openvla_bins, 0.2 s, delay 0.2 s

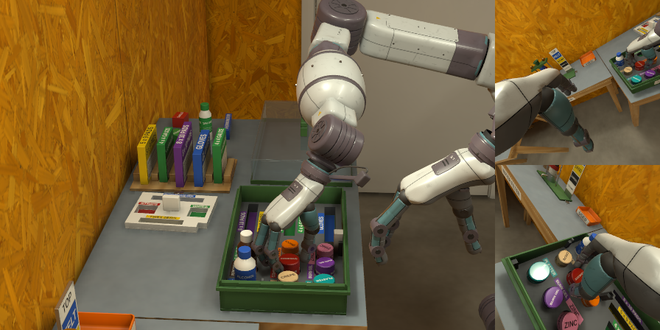R 84 185 1562, 4 89 45, -91 22 -35, 42, tips 21 26 153, 30 88 155, 5 89 155. L 271 123 1194, 2 90 44, 100 -4 3, 119, tips 21 14 152, 30 -130 154, 6 -130 154. Base. Camera 913, -2 -90 -44

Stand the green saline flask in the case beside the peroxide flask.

128 119 124 128 128 128 95 128 129 128 128 128 128 128 128 128 128 128 128 128 128 128 255 128 128 128 128 128 128 128 128 128 128 128 128
